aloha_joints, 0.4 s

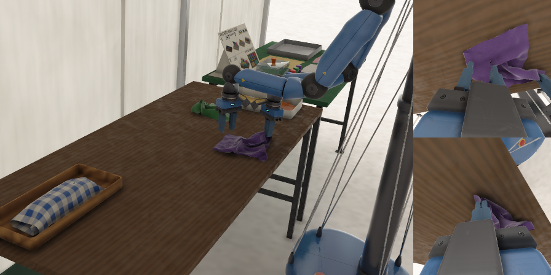R joints -40 13 75 -1 -87 166, 416 64 840, 3 0 -100, -81 58 -2, 2. L joints 0 19 75 0 -94 -34, 552 219 889, 0 0 -100, -55 -83 0, 40. Torso joints 792. Base. Camera -43 1965 1632, 33 -86 -40, -92 -39 7
[0.006, 0.330, 1.316, 0.000, -1.647, -0.592, 0.43, -0.703, 0.222, 1.315, -0.018, -1.513, 2.899, 0.02, 0.792, 0.000, 0.000, 0.000]

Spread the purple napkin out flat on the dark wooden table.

[-0.055, 0.355, 1.253, -0.001, -1.612, -0.323, 0.39, -0.685, 0.050, 1.550, -0.056, -1.530, 2.770, 0.05, 0.792, 0.000, 0.000, 0.000]
